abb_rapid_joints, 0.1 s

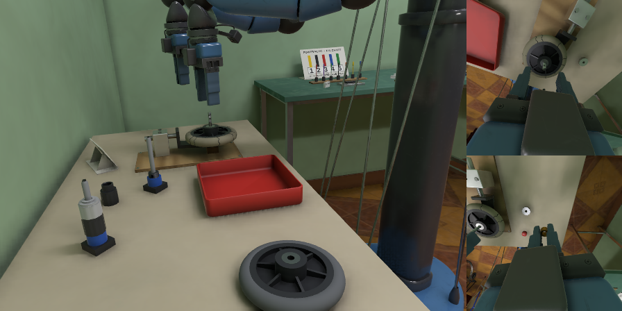R joints 15 9 101 0 -109 -15, 470 -322 163, 0 0 -100, 0 -100 0, 15. L joints -41 27 70 0 -98 41, 473 -121 143, 0 1 -100, 0 -100 -1, 54. Torso joints 785. Base. Camera 754 642 298, -38 -86 -35, -90 42 -6
T_ROB_R: MoveAbsJ [15.2,8.8,100.5,0.1,-109.3,-15.2], vmax, fine, tool0;
T_ROB_R: g_MoveTo 14.5;
T_ROB_L: MoveAbsJ [-40.6,27.0,70.2,-0.2,-97.5,40.6], vmax, fine, tool0;
T_ROB_L: g_MoveTo 54.0;
Set_torso [785.4];
Set_base [0.0,0.0,0.0];

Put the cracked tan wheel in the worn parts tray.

T_ROB_R: MoveAbsJ [15.3,8.8,100.5,0.1,-109.3,-15.2], vmax, fine, tool0;
T_ROB_R: g_MoveTo 0.0;
T_ROB_L: MoveAbsJ [-40.6,27.0,69.4,0.0,-96.5,40.6], vmax, fine, tool0;
Set_base [0.0,0.1,0.0];
